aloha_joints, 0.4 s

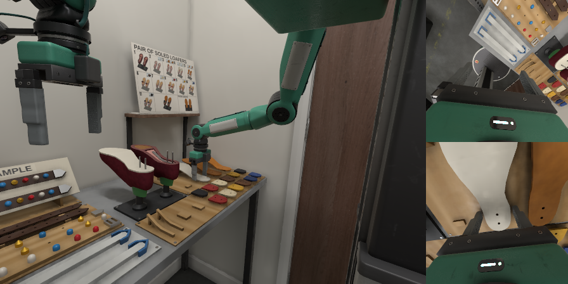R joints 15 25 -18 63 30 -73 2, 531 -407 21, 0 0 -100, 2 -100 0, 71. L joints 47 52 -81 135 -127 89 -69, 340 193 301, 0 0 -100, 50 -86 0, 110. Torso joints 924. Base. Camera -37 343 353, 55 -82 -18, -83 -56 5
[0.819, 0.916, -1.422, 2.352, -2.209, 1.559, -1.210, 1.00, 0.256, 0.444, -0.307, 1.107, 0.516, -1.278, 0.030, 0.64, 0.924, 0.000, 0.000, 0.000]

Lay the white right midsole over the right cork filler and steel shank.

[0.819, 0.916, -1.421, 2.352, -2.208, 1.559, -1.210, 1.00, 0.255, 0.445, -0.307, 1.109, 0.517, -1.280, 0.031, 0.46, 0.924, 0.000, 0.000, 0.000]
